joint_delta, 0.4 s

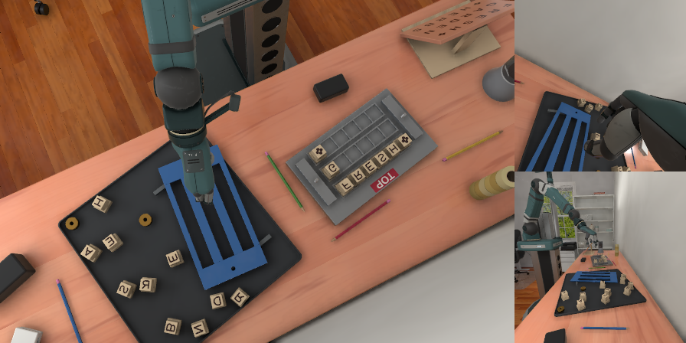R joints -69 26 106 10 1, 257 553 992, 0 2 -100, 38 93 2, 24, tips 15 20 124, 15 74 126, 6 44 74. Torso joints 637. Base. Camera 250 767 1849, -10 -22 -97, -90 44 0

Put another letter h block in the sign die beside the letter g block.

R575534522442512506t500496500i500503500m500500500 B500500500
